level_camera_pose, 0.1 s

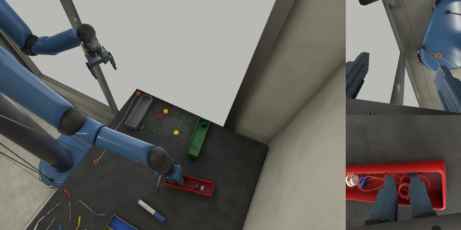R 14 916 227, 33 93 -12, -91 35 23, 21. L -346 801 742, 7 100 -2, -84 5 -55, 94. Camera 1750, -1 86 52, 100 1 0
R504729307533593488409535523021 L413700435507600498416505445094

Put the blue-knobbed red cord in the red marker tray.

R504729307533593488409535523012
